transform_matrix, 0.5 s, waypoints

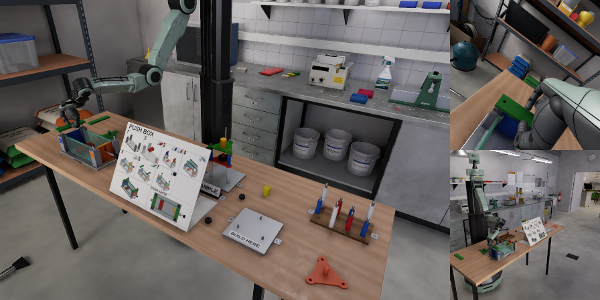R 720 19 125, 6 -5 -100, 42 -90 7, 14, tips 22 33 129, 23 79 130, 8 54 76, -14 52 68. Base. Camera 735 1510 734, -46 -74 -49, -86 52 2
matrix: 0.905 0.422 0.063 0.720 0.425 -0.904 -0.051 0.019 0.036 0.073 -0.997 0.125; gripper: 0.014; thumb: 0.022 0.033 0.129; index: 0.023 0.079 0.130; middle: 0.008 0.054 0.076; ring: -0.014 0.052 0.068
base: 0.000 0.000 0.000

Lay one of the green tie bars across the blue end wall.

matrix: 0.905 0.421 0.066 0.720 0.425 -0.904 -0.053 0.019 0.037 0.076 -0.996 0.117; gripper: 0.000; thumb: 0.022 0.038 0.127; index: 0.024 0.071 0.127; ring: -0.014 0.052 0.067
